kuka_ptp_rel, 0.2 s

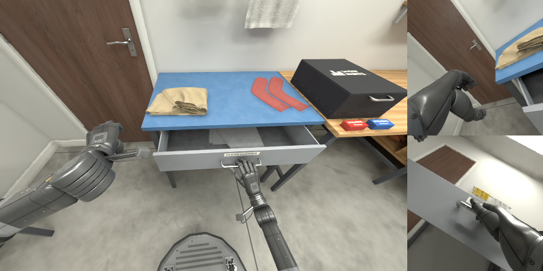R joints -12 7 2 95 -18 38 25, 449 -208 27, 92 23 -33, 31 9 95, 0, tips 65 96 80, 24 81 105, 4 84 111, -13 78 105, -32 69 91. L joints 52 51 -49 144 4 -103 70, 469 232 252, 48 14 -87, -83 -23 -50, 62, tips 15 -8 124, 21 -86 126, 4 -86 125, -12 -86 122, -27 -88 109. Torso joints 192. Base. Head -6 40. Camera 151 -8 615, 66 -8 -75, -10 -99 2

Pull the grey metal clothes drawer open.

R: PTP_REL {A1 -4.57, A2 1.76, A3 -1.75, A4 2.58, A5 5.01, A6 1.21, A7 -4.35}
L: GRIP(62.7)
